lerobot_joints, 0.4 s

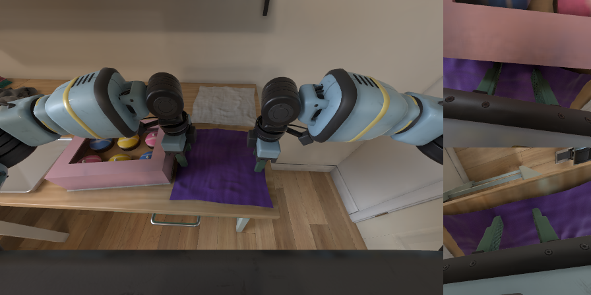R joints 117 33 -89 113 88 -90 -6, 451 -111 23, 0 1 -100, -100 8 0, 50. L joints 115 32 -86 109 87 -92 -18, 470 113 23, 0 -1 -100, 100 -6 0, 50. Torso joints 369. Base. Head 0 52. Camera 203 0 403, 62 0 -79, 0 -100 0
{"right_j1.pos": 117.5, "right_j2.pos": 33.3, "right_j3.pos": -88.8, "right_j4.pos": 113.0, "right_j5.pos": 88.0, "right_j6.pos": -90.1, "right_j7.pos": -5.7, "right_grip.pos": 45, "left_j1.pos": 115.1, "left_j2.pos": 32.4, "left_j3.pos": -85.9, "left_j4.pos": 108.7, "left_j5.pos": 86.8, "left_j6.pos": -92.4, "left_j7.pos": -17.6, "left_grip.pos": 45, "t1.pos": 369.0, "forward.pos": 0.0, "left.pos": 0.0, "turn_left.pos": 0.0, "pan.pos": 0.0, "tilt.pos": 52.0}

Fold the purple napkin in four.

{"right_j1.pos": 116.9, "right_j2.pos": 33.3, "right_j3.pos": -89.1, "right_j4.pos": 112.9, "right_j5.pos": 87.4, "right_j6.pos": -89.7, "right_j7.pos": -5.9, "right_grip.pos": 45, "left_j1.pos": 114.5, "left_j2.pos": 32.4, "left_j3.pos": -86.2, "left_j4.pos": 108.7, "left_j5.pos": 86.2, "left_j6.pos": -92.0, "left_j7.pos": -17.6, "left_grip.pos": 45, "t1.pos": 368.9, "forward.pos": 0.0, "left.pos": 0.3, "turn_left.pos": 0.0, "pan.pos": -0.1, "tilt.pos": 52.0}
